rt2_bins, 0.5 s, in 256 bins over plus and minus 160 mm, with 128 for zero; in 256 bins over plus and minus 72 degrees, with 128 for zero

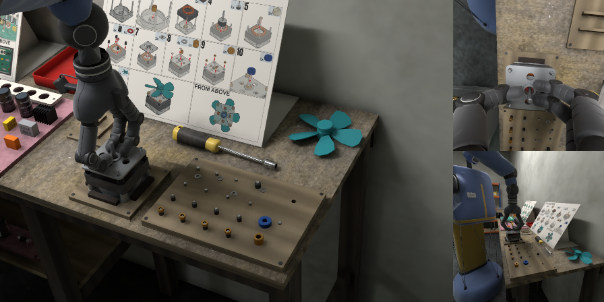R 609 5 58, -1 0 -100, 52 85 -1, 14, tips 0 -19 158, 15 16 160, -15 17 160. Camera 787 -917 766, 2 79 -62, 99 -9 -7

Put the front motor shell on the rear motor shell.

0 129 128 130 128 128 128 219 128 117 132 128 138 131 128 138 132
